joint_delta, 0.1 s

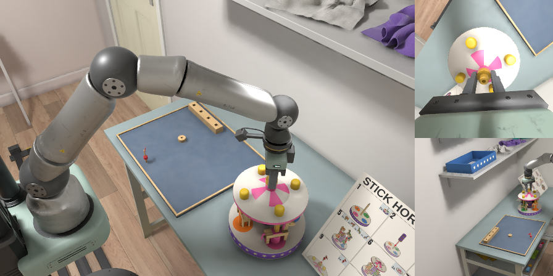R joints 38 34 8 84 -5 63 -168, 532 -306 991, 0 0 -100, 64 77 0, 31. Torso joints 502. Camera 55 -749 1708, 40 63 -67, 83 -56 -3

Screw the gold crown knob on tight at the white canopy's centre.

R482499473501517498608470
